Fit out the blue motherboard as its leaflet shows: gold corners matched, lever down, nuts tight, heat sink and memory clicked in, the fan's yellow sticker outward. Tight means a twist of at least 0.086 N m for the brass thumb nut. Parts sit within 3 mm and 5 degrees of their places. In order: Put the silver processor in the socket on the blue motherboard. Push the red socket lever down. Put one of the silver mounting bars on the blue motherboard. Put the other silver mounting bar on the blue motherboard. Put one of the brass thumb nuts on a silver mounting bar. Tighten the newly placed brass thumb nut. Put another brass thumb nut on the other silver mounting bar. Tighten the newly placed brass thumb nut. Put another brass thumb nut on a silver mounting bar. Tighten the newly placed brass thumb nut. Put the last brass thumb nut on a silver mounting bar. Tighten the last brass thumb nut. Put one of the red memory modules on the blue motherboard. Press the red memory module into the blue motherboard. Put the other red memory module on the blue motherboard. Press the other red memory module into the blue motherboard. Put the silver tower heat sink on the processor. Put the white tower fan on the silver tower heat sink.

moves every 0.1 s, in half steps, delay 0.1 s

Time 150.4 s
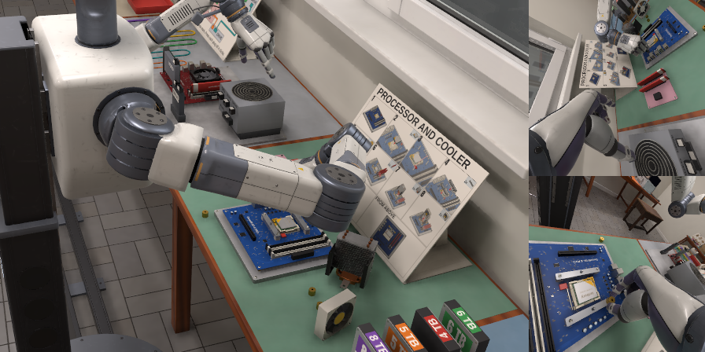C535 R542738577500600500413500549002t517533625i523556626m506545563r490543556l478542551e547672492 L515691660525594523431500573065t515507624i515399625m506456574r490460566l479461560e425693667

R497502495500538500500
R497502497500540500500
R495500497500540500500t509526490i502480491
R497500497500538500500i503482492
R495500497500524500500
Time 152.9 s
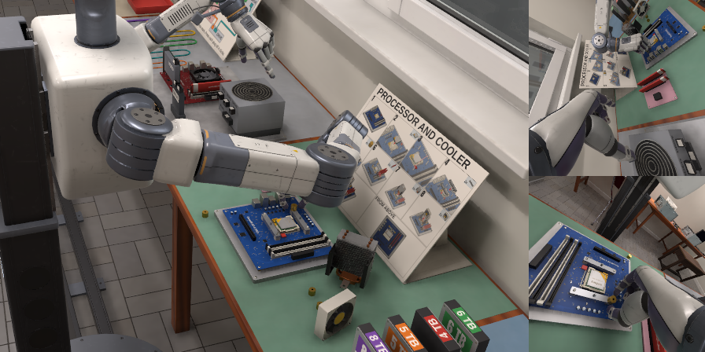C535 R541739577500600500405500467012t515528624i515566625m507543574r490540566l479539559e544671513 L515690659525594524431500573065t515507624i515399625m506456574r490460566l479461560e425693667

R500500500498388500500
R502498500499400498500
R500498500499418498500
R500500498498438500500
R501502494498456500500
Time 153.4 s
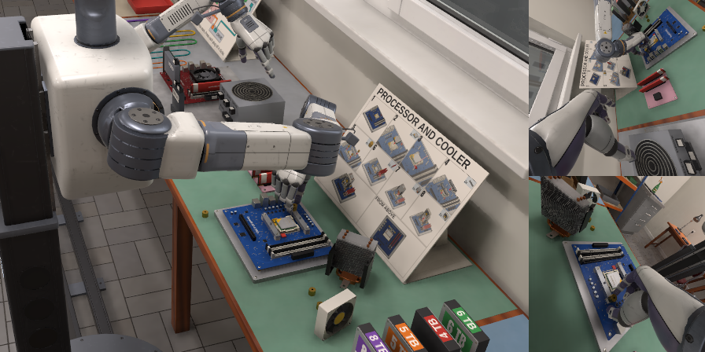C535 R541739576500600500459500409012t515528624i515566625m507543574r490540566l479539559e541666526 L515690659525594523431500573065t515507624i515399625m506456574r490460566l479461560e425693667

R502500492498472500500
hold
R502500499500496500500
hold
hold
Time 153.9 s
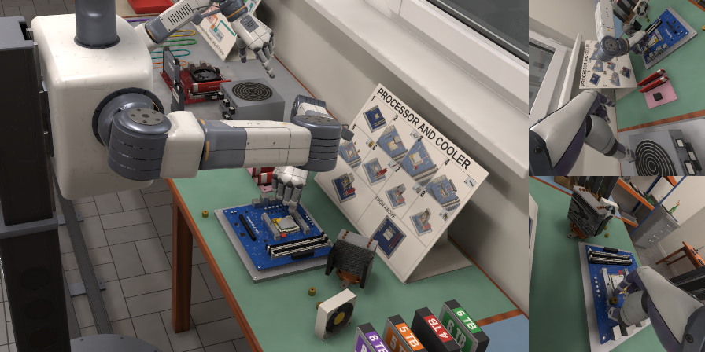C535 R542739575500600499472499404012t515528624i515566625m507543574r490540566l479539559e541665526 L515690659525594523431500573065t515507624i515399625m506456574r490460566l479461560e425693667

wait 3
Rt500504500i500495500
hold
Ri500495500
Rt500503500i501495500
Rt500503500i501495500
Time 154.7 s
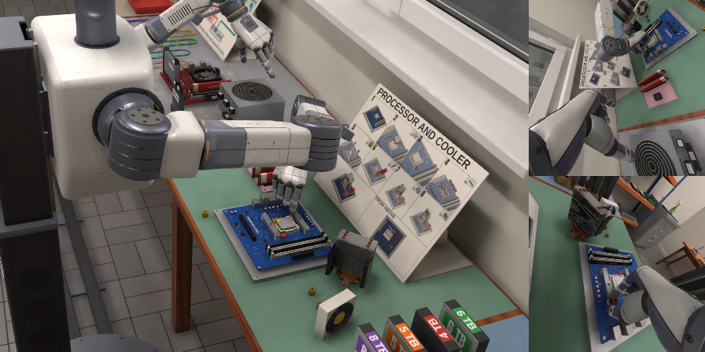C535 R542739575500600499472499404005t515532624i516560626m507543574r490540566l479539559e541665526 L515690659525594523431500573065t515507624i515399625m506456574r490460566l479461560e425693667

Rt499503500
Rt500501500i500497499
Rt500505498i501493497m500500498r500500498l500500499
Rt501506498i501492497m500500497r500500497l501500497
Rt500507498i501491497m500500497
Rm500500497r500500497
Rm500500497r500500497l500500498
Rm500500497l500500498
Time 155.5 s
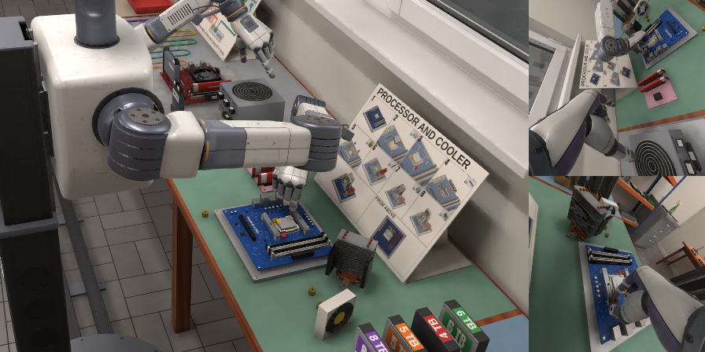C535 R542739575500600499472499404003t515533624i516559625m507544570r490540562l479539556e541665526 L515690659525594523431500573065t515507624i515399625m506456574r490460566l479461560e425693667

R500500502500510500500t501512497i502486496m500500497r500501497l500500498
R500500502500524498500t502519493i504479492m500500497l500501498
R500500500500536498500t502521492i504476490m500500497r500501498l500501498
R500500500500540500500t502514495i502483493m500500497r500501498l500501498
R502500500500540500500t503516494i501481492m500500497l500501498
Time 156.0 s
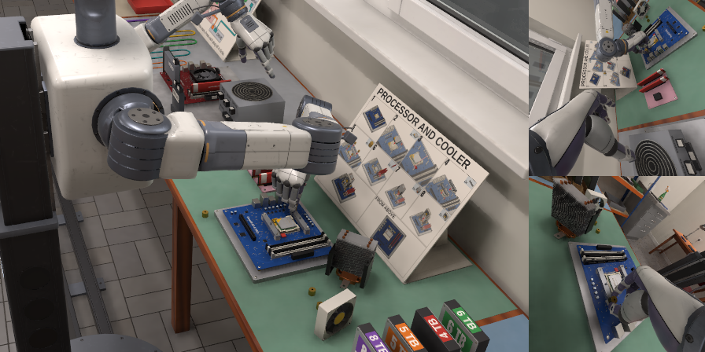C535 R542739575501600499448499415002t513534624i517558626m507544565r490542558l478541552e541667525 L515690659525594523431500573065t515507624i515399625m506456574r490460566l479461560e425693667

R500500500502540500500t504518494i501480492m500501498r499501498
R498500501502530500500t505520493i504478491m500501498l500501499
R500500502500516500500t505518494i504481493r500501499
R500500502t504512497i502488496r500501499
Rt504509497i501490496
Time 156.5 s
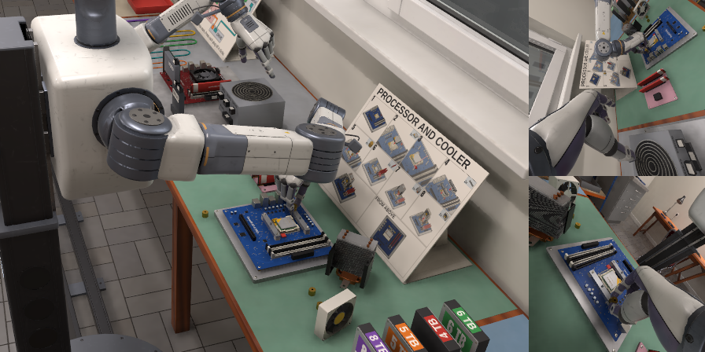C535 R541739576500600499434500425002t514534624i519558626m507545563r490543556l478542551e542668522 L515690659525594523431500573065t515507624i515399625m506456574r490460566l479461560e425693667

Ri499489496
R500500500500508500500t504510497i501488496
R500500500500524500500t504509497i501490496
R500500500500536500500
R502500500502540500500i501490497
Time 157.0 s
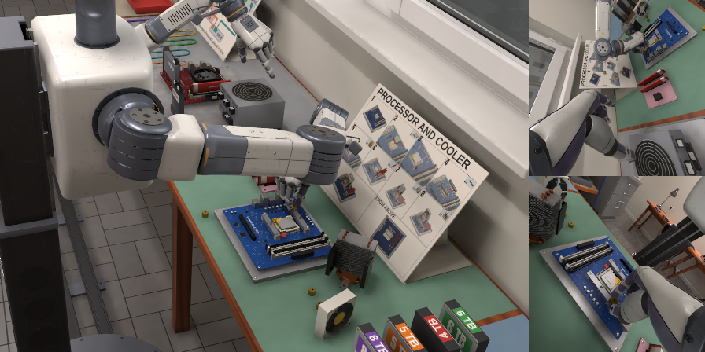C535 R541739576500600499423500436003t514534624i517558625m507545563r490543556l478542551e543669520 L515690659525594523431500573065t515507624i515399625m506456574r490460566l479461560e425693667

R500500500502540500500
R500500500500540500500t505511497i501489496
R500500502500530500500t506513496i502487495
R501500502500516500500t507516495i502485494
Rt508518494i502483493
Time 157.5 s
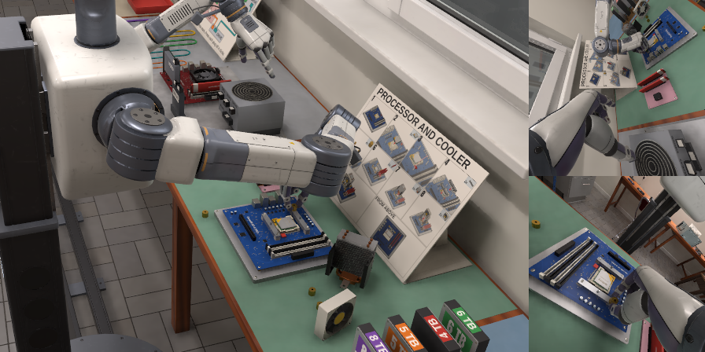C535 R541739575500600499408500460002t513534624i517557625m507545563r490543556l478542551e544671515 L515690659525594523431500573065t515507624i515399625m506456574r490460566l479461560e425693667

Rt508520493i502481492
Rt509522492i504479491
R500500502500508498500
R500500502500522498500e506494483
R500500502502536500500i504480492
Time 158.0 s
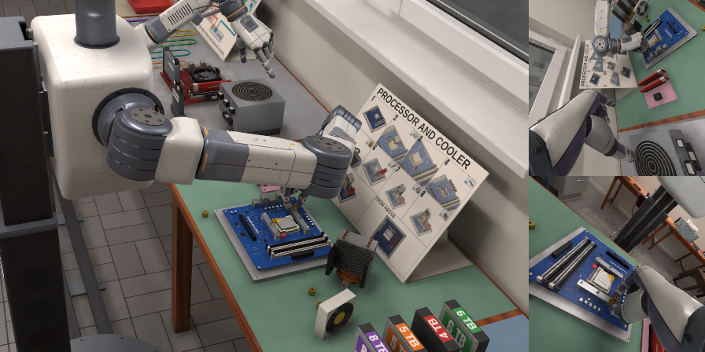C535 R541739576501600499405500470002t512534624i516557625m507545563r490543556l478542551e545670513 L515690659525594523431500573065t515507624i515399625m506456574r490460566l479461560e425693667

R501500502502540500500
R502500500500540500500
R500500498500540500500t510522492i499478490
R500500498500532500500
R500500498t513521491
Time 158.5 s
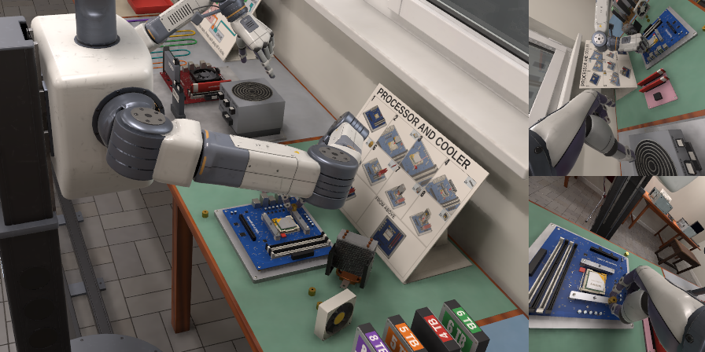C535 R541739576500600500400500502000t512535624i520557626m507545563r490543556l478542551e546671505 L515690659525594523431500573065t515507624i515399625m506456574r490460566l479461560e425693667

R500500498500504500500
R501500496
hold
R501500494500508500500t513521491
R501500494500524500500
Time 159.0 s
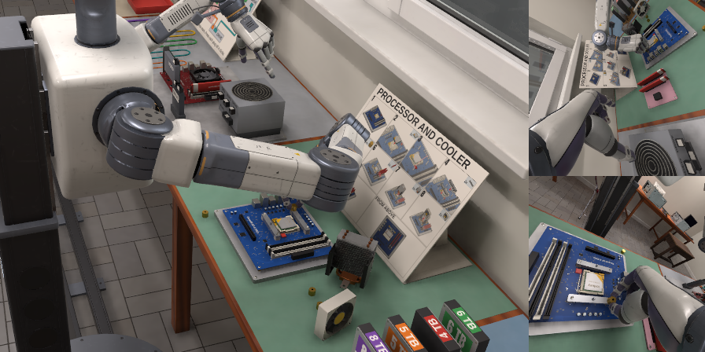C535 R541739577500600500400500505000t513535623i519556625m507545563r490543556l478542551e546671504 L515690660525594523431500573065t515507624i515399625m506456574r490460566l479461560e425693667

R502500492500536500500
R500500492498538500500
R500500492498538500500
R500500492500540498500
R499500494500532498500
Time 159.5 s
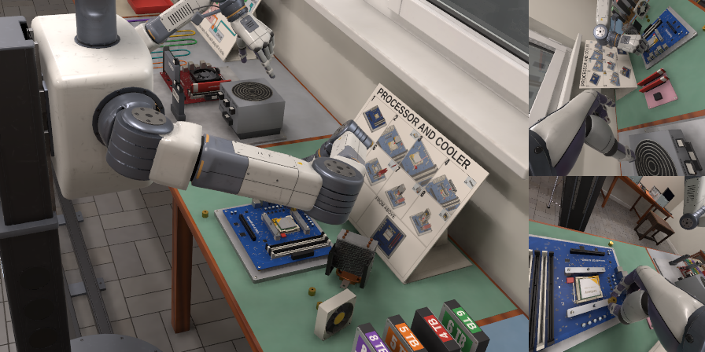C535 R542739576500600500407501538001t515534624i519557626m507545563r490543556l478542551e547672494 L515690660525594523431500573065t515507624i515399625m506456574r490460566l479461560e425693667

R499500496500516500500
hold
hold
Rt506511497i499488496
Rt499500500i500499500
Rt500498500i500502500
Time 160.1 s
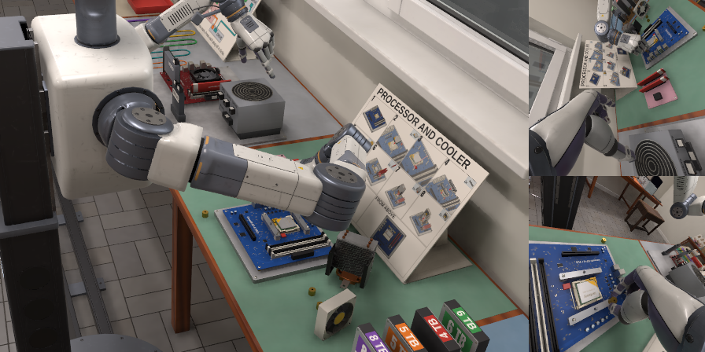C535 R541738576500600500410500544003t513533624i519557626m507545563r490543556l478542551e547672492 L515690659525594523431500573065t515507624i515399625m506456574r490460566l479461560e425693667

Rt502496500i501504500
R499502498t503491500i500511499m500499503r500499502l500499501
Rt502491500i497511499m500499506r500497503l500500503
Rt501496501i497507500r500498506l500499504
Ri497502500m500500506r500499504
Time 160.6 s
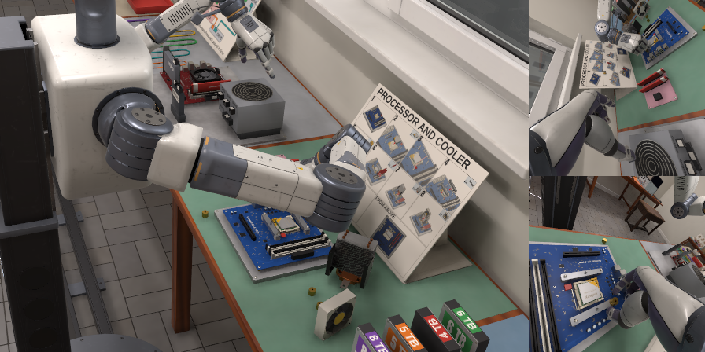C535 R541739575500600499410501544017t515524624i517569625m507544568r490540559l478541554e547672492 L515690659525594523431500573065t515507624i515399625m506456574r490460566l479461560e425693667

Rt500501500m499500506l501498505
Ri499499500r500500502l501498503
R500492500r500500502l501499503
R500480500m500500501r500500502
R502470500r500500502l500500501
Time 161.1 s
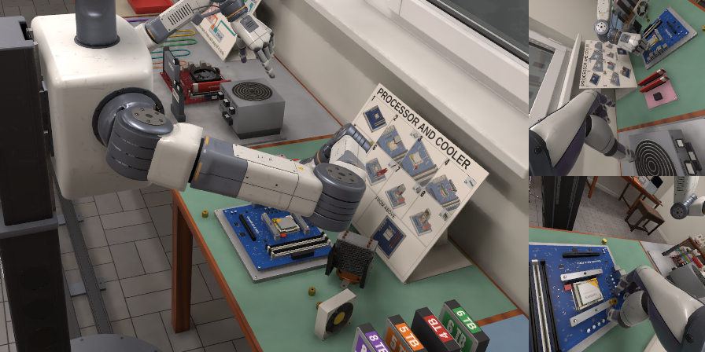C535 R541737575500600499410500544016t515525624i516569626m506543573r490540563l479539559e548671491 L515690659525594523431500573065t515507624i515399625m506456574r490460566l479461560e425693667

R502464500r500500502l500500501
R500470500r500500502
R498484500
hold
hold
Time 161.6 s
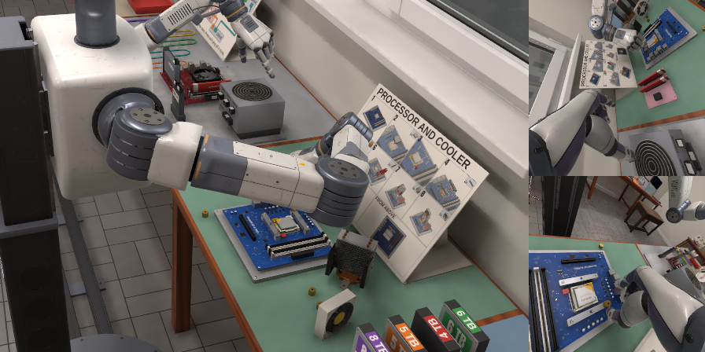C535 R541731575500600500410501544016t515525624i516569626m506543574r490540566l478539560e548668491 L515690659525594523431500573065t515507624i515399625m506456574r490460566l479461560e425693667

R502500500
hold
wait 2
R501478494500498500500
R502454484500494500500
R508440459500484500500
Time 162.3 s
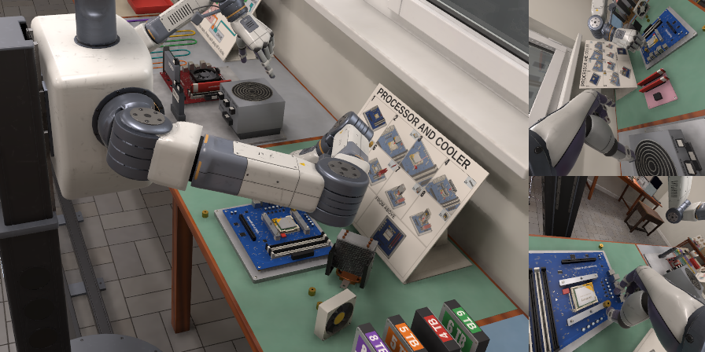C535 R542728575500600500410501543016t515525624i516569626m506543574r490540566l478539560e549666489 L515690659525594523431500573065t515507624i515399625m506456574r490460566l479461560e425693667

R511440435500472500500
R514452421500466500500
R514468415500464502500
R514482413498464501500
R514490413498464501500
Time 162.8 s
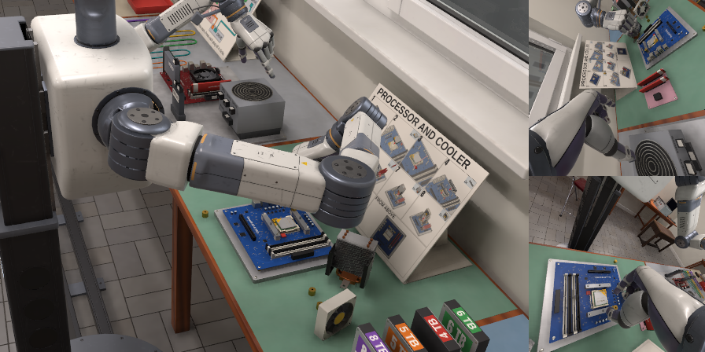C535 R545715554501600500401501515016t515525624i516568626m506543574r490540566l478539560e549660477 L515690659525594523431500573065t515507624i515399625m506456574r490460566l479461560e425693667

R514498413498464500500
R515504411498464500500
R517508411498464501500
R516514413498464501500
R514522415498464500500
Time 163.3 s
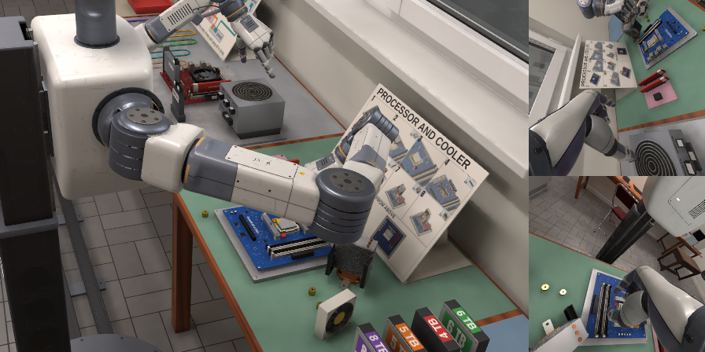C535 R548716533500600500401500486016t515525624i516568626m506543574r490540566l478539560e546659465 L515690659525594523431500573065t515507624i515399625m506456574r490460566l479461560e425693667

R514530413500464500500
R514538413500464502500e483500457
R516550415498464501500
R513562425498468500500
R511574437498474500500
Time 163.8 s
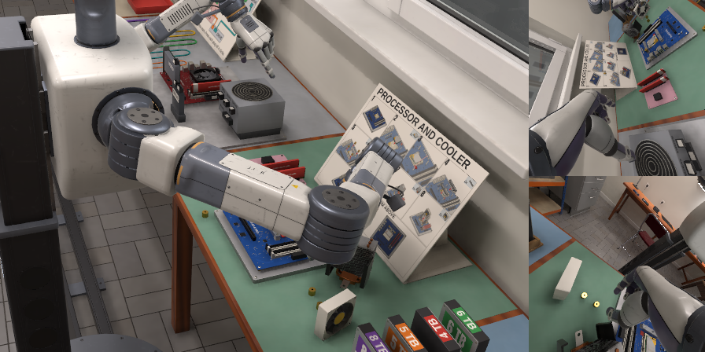C535 R553728509500600500412500452016t515525624i516568626m506543574r490540566l478539560e542660454 L515690659525594523431500573065t515507624i515399625m506456574r490460566l479461560e425693667

R507570461500484500500
R503556480500492500500
R501532494
R500510500
hold
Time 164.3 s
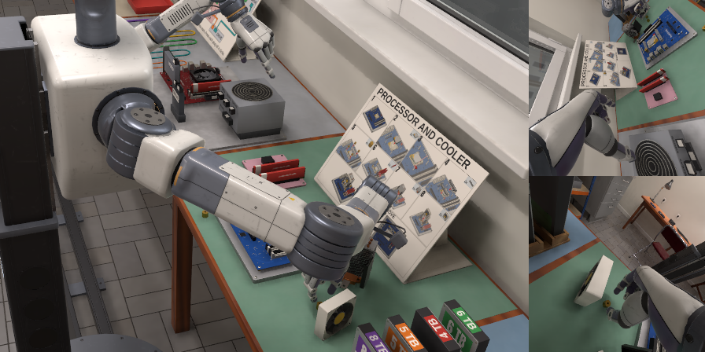C535 R554740503500600500416500445016t515525624i516568626m506543574r490540566l478539560e540664453 L515690659525594523431500573065t515507624i515399625m506456574r490460566l479461560e425693667

hold
hold
hold
hold
R502518500
R504536501499500498500
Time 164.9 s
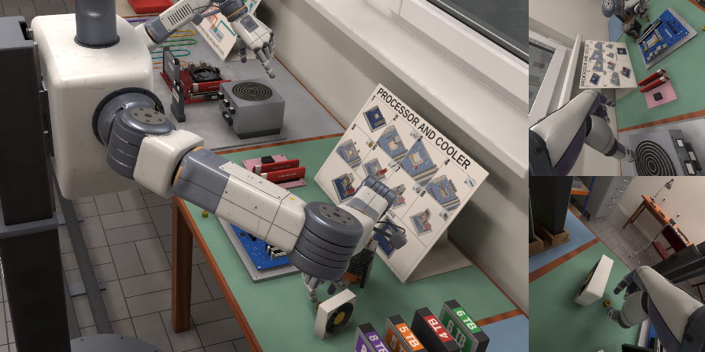C535 R554741503500600500416500445016t515525624i516568626m506543574r490540566l478539560e540665453 L515690659525594523431500573065t515507624i515399625m506456574r490460566l479461560e425693667

R502542500
R502534500
R500518500
R500506500
Ri499500500
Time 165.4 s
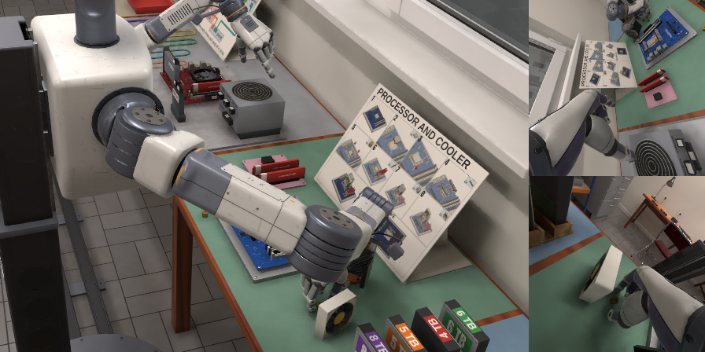C535 R554747503501600499416500445016t515525624i516568625m506543574r490540566l478539560e541668455 L515690659525594523431500573065t515507624i515399625m506456574r490460566l479461560e425693667

R502504500502500500500
hold
hold
Rt500504500i500496500
hold
Ri500495500
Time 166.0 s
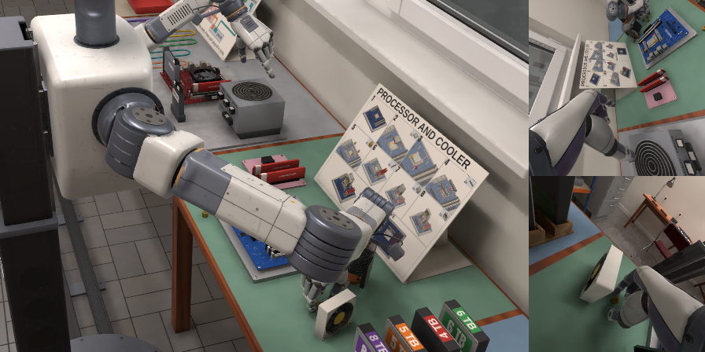C535 R554747503500600499416500445014t515527624i515568625m506543574r490540566l478539560e541668455 L515690659525594523431500573065t515507624i515399625m506456574r490460566l479461560e425693667

Rt500503500i500494500
Rt500503501i500494500
R501506502t500503500i501493499
Rt500504500i501491499
Rt500505500
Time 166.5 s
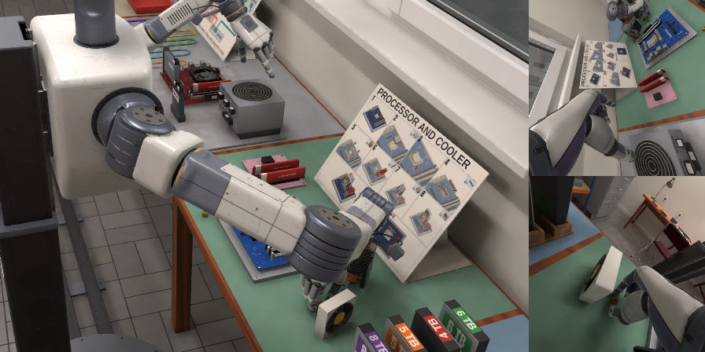C535 R554747503500600499416500445008t515531624i515565626m506543574r490540566l478539560e541668455 L515690659525594523431500573065t515507624i515399625m506456574r490460566l479461560e425693667

Ri501493499
Rt500504500i501492499
Rt500502499i501495499
Rt500506498i501491497m500500499r500500499l501500499
Rt500507497i501490496m500500497r500500497l501500497
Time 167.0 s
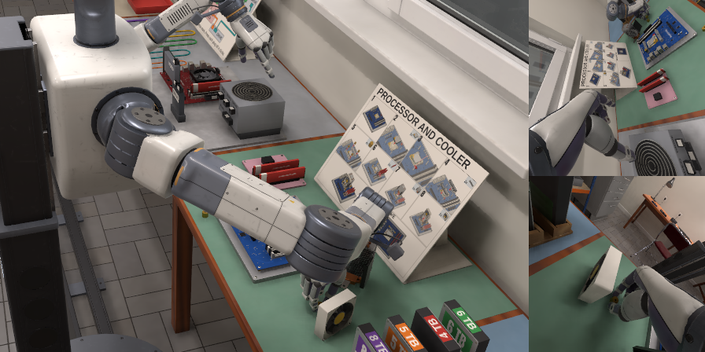C535 R554747503500600499416500445002t515535624i516561626m506543574r490540566l479539559e541668455 L515690659525594523431500573065t515507624i515399625m506456574r490460566l479461560e425693667

Rt500508498i501489497
Rt501507498i502490498m500500497r500500497
Rm500500497r500500497l500500498
Rm500500497l500500498
R502504499t501508498i501491497m500500497r500500497l500501498
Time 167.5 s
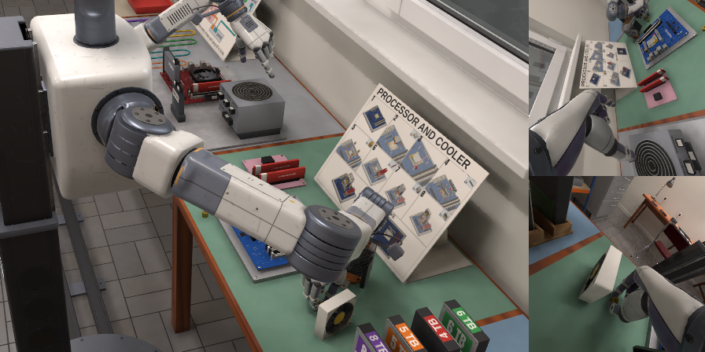C535 R554747503500600499416500445002t515535624i516560626m506544569r490540561l479539556e541668455 L515690659525594523431500573065t515507624i515399625m506456574r490460566l479461560e425693667

R502496499m500500497l501501498
R502482500
R502466500t502508498m500501497r500501498l500501498
R500462500
R500474500
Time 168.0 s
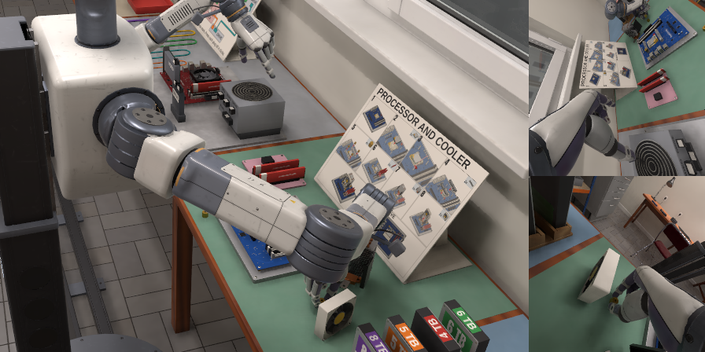C535 R554743503501600499416500445002t515534625i516559626m506544565r490541558l479541553e540665453 L515690659525594523431500573065t515507624i515399625m506456574r490460566l479461560e425693667

Ri501493498r499502499
hold
R500500500
hold
hold
hold
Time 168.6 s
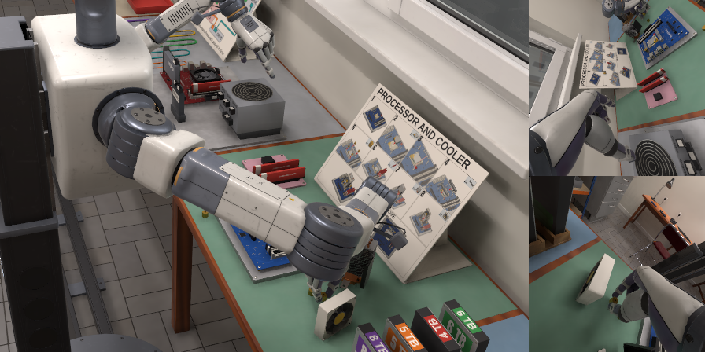C535 R554740503501600500416500445002t515535625i516559626m506545564r490543557l478541552e540665453 L515690659525594523431500573065t515507624i515399625m506456574r490460566l479461560e425693667

R496480509500494500500
R492462519500484500500
R484458533500474500500e516474526
R480464542500468500500e522464538
R479472546500464500500e525462551
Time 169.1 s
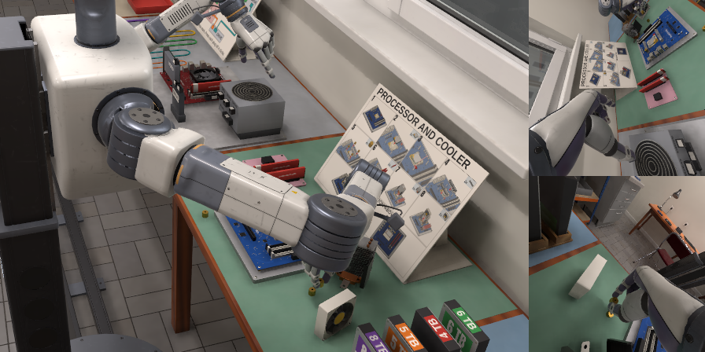C535 R551732509501600500427501432002t515535625i516559626m506545564r490543557l478541552e543660458 L515690659525594523431500573065t515507624i515399625m506456574r490460566l479461560e425693667

R479480546500462502500e523466553
R479486546500462502500e521468558
R477488546500464500500e519466560
R477490546500464500500e517466559
R479490546500464500500e513464560
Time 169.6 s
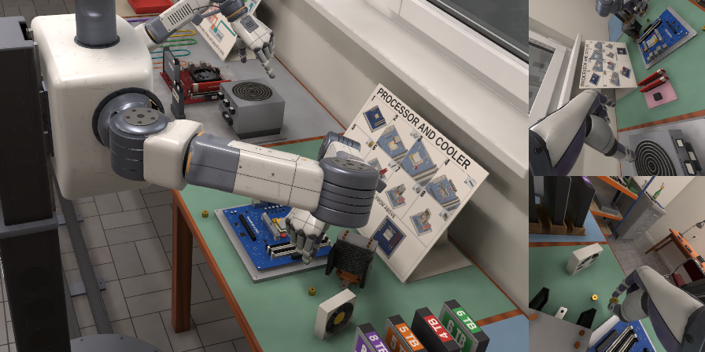C535 R545728522501600500454500411002t515535625i516559626m506545564r490543557l478541552e548651472 L515690659525594523431500573065t515507624i515399625m506456574r490460566l479461560e425693667

R479492544500464502500e509478558
R479494546500462502500
R479498546500462500500
R479498546500462500500
R477502546500464500500e502484562
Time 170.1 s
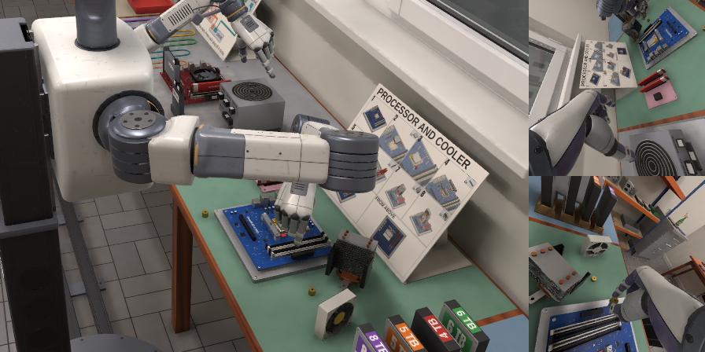C535 R539727535500600499490499401002t515535625i516559626m506545564r490543557l478541552e550648487 L515690659525594523431500573065t515507624i515399625m506456574r490460566l479461560e426694667

R476502548500462500500e498474569 Le495496497
R479506546500462500500e495480565
R477510546500462500500
R479512544500464500500
R480520541500468500500
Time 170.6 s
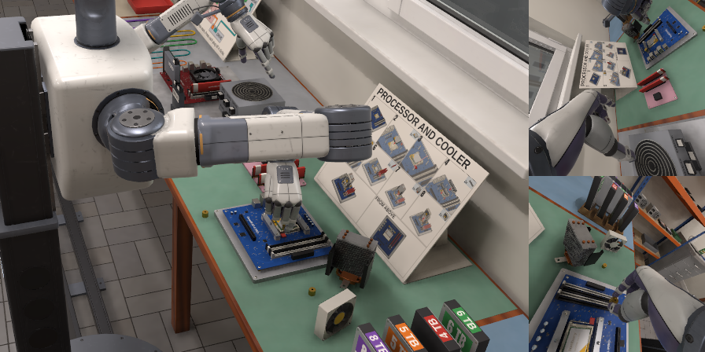C535 R534729546501600499520499402002t515535625i516559626m506545564r490543557l478541552e549645504 L515690659525594523431500573065t515507624i515399625m506456574r490460566l479461560e425693667

R485530529500476500500
R492532517502486500500
R499522506
hold
hold
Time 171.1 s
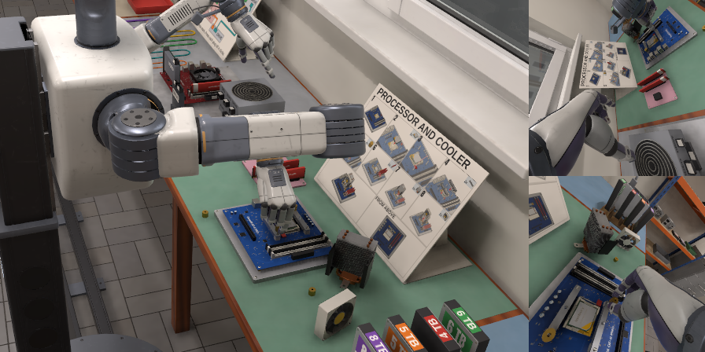C535 R532735550500600500532500405002t515535625i516559626m506545564r490543557l478541552e548648509 L515690659525594523431500573065t515507624i515399625m506456574r490460566l479461560e425693667

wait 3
R500500500
hold
hold
R501504504
R501508506498502501500
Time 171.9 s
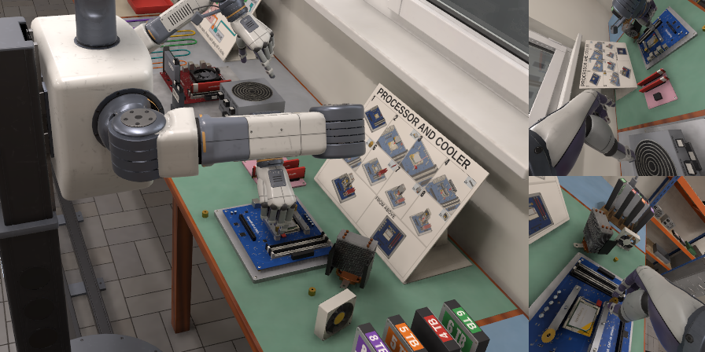C535 R532735551500600500532500405002t515535625i516559626m506545564r490543557l478541552e548648509 L515690659525594523431500573065t515507624i515399625m506456574r490460566l479461560e425693667

R501510504
R500508502500500500500
R500510500
R499510498
R500506500
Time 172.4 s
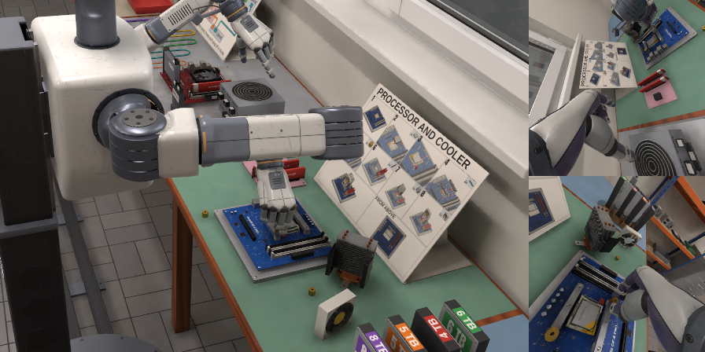C535 R532738551500600499531499405003t515534625i516559626m506545564r490543557l478541552e548650511 L515690659525594523431500573065t515507624i515399625m506456574r490460566l479461560e425693667

hold
hold
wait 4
R500502500500520500500
R500502500500544500500
R500500500500568500500
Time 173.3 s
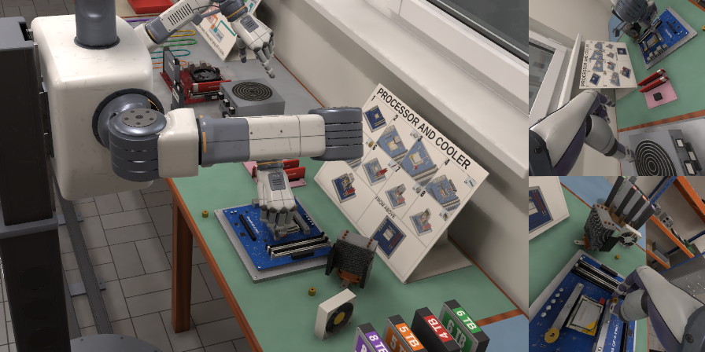C535 R532738551500600499522499402002t515535625i516559626m506545564r490543557l478541552e548652510 L515690659525594523431500573065t515507624i515399625m506456574r490460566l479461560e425693667

R500500500500586500500
R500502500500592500500t502509497
R500500500500594500500
R500500500500594500500e506510456
R500502500500594500500
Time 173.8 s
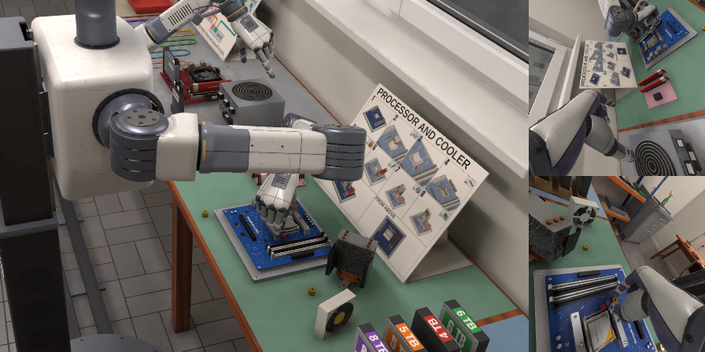C535 R532738551500600499446499416002t515535624i516560626m506545564r490543557l478541552e549657501 L515690659525594523431500573065t515507624i515399625m506456574r490460566l479461560e425694667

R500500500500594498500
R500500500500596498500
R500500500502594500500
R502500500502594500500
R502500500500594500500
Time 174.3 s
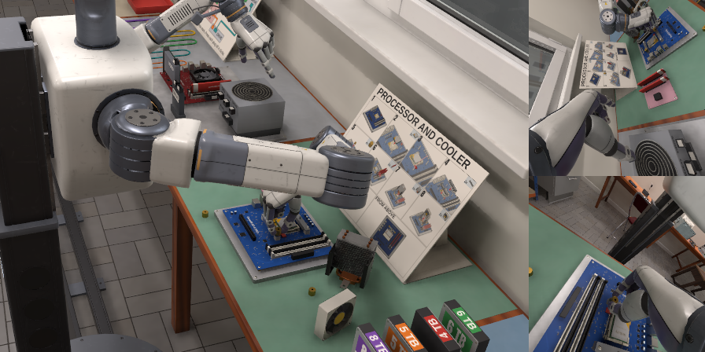C535 R532738551500600499400500494002t516536624i516560626m506545564r490543557l478541552e550659483 L515690659525594523431500573065t515507624i515399625m506456574r490460566l479461560e425694667

R501500502500596498500
R501500502500594498500
R502500500502594499500t499507498i501491497
R502500500502596499500e481472432
R502502500500592498500
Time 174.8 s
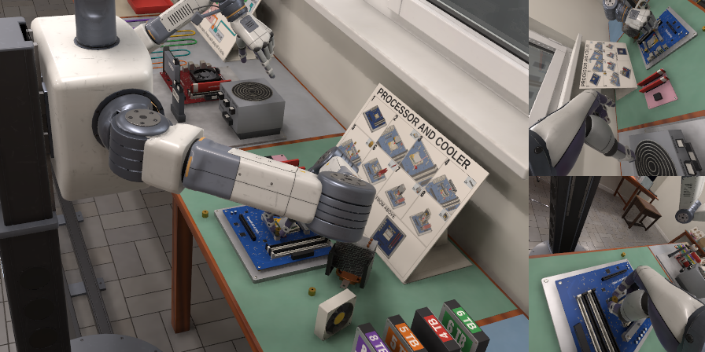C535 R532738551500600499431501572002t516535624i516560626m506545564r490543557l478541552e545656462 L515690659525594523431500573065t515507624i515399625m506456574r490460566l479461560e425693667

R502500500500578498500
R502500500500560498500
R504500501502532500500
hold
R502500500500502500500
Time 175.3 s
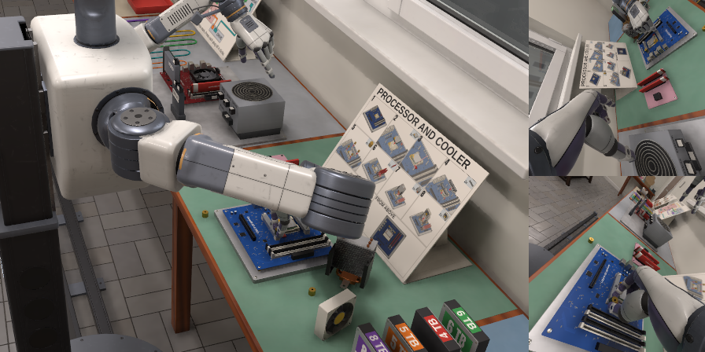C535 R532738551499600500468500595002t516535624i516559626m506545564r490543557l478541552e544650458 L515690659525594523431500573065t515507624i515399625m506456574r490460566l479461560e425693667

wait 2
Rt500506498i501494498
Rt500502500i500498500
Rt500499500i500501500
Rt500497500i500503500
R502502500t500495500i500505500
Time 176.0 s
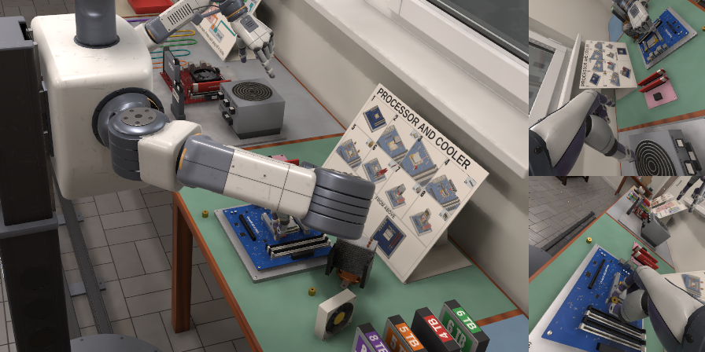C535 R532738551500600500469500595005t516533625i516561626m506545564r490543557l478541552e544650458 L515690659525594523431500573065t515507624i515399625m506456574r490460566l479461560e425693667

Rt499494499i499507499m500500502r500500503l500498502
Rt499496500i499504500m500497505r500500504l501498503
Rm500498505r500500504l500499506
R500500500500496500500m500500503r500498505
R500500500498476500500m500500502l500500503
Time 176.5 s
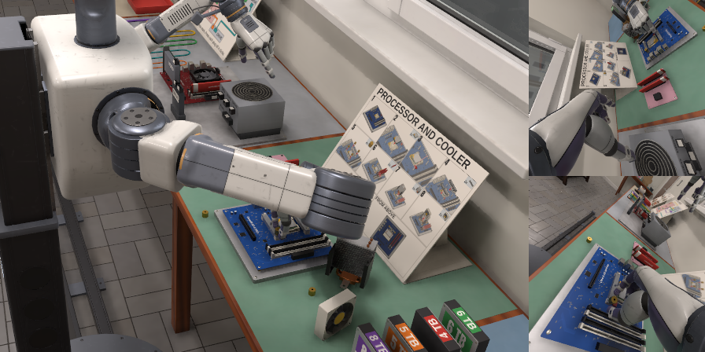C535 R532738551500600499468500595012t515527625i515567626m506543569r490542562l478539558e544650458 L515690659525594523431500573065t515507624i515399625m506456574r490460566l479461560e425693667

R500500500500450500500m500500502r500498503l501500502
R500502500500422500500m500500502r500500502
R500500500500404502500m500500502
R500500502500394502500m500500502r500500501
R500500502501390502500m500500502
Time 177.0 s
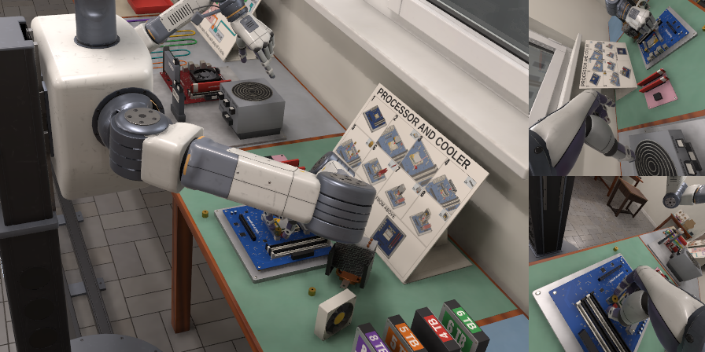C535 R532738551500600499409500542012t515527625i515567626m507542572r490540566l479539560e547657468 L515690659525594524431500573065t515507624i515399625m506456574r490460566l479461560e425693667

R500500502500390502500
R500500500500390500500m500501502
R500500500500390500500
R502500500498390500500
R502500500499388498500e499484592
